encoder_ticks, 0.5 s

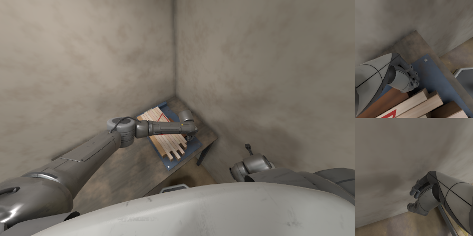R joints -37 16 -8 133 -27 -100 107, 192 -458 127, 11 -3 -99, -23 -97 1, 23, tips 15 31 134, 25 70 135, 7 70 135, -11 71 131. L joints 57 2 -91 70 58 -56 25, 468 -163 30, -27 34 -90, -38 82 42, 0, tips 18 -45 134, 25 -55 135, 6 -54 135, -9 -55 131. Torso joints 924. Base. Head -10 54. Camera 117 -18 805, 57 -10 -81, -18 -98 0
1622,2230,1952,3559,1744,905,3268,23,15,31,134,25,70,135,7,70,135,-11,71,131,2696,2066,1013,2847,2710,1405,2329,0,18,-45,134,25,-55,135,6,-54,135,-9,-55,131,924,0,0,2048,1931,2667

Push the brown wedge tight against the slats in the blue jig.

1626,2230,1951,3557,1743,902,3267,23,16,31,135,25,71,136,7,70,135,-11,71,131,2702,2072,1022,2825,2719,1408,2313,0,18,-47,133,25,-52,135,6,-53,135,-11,-55,131,924,0,0,2048,1931,2667
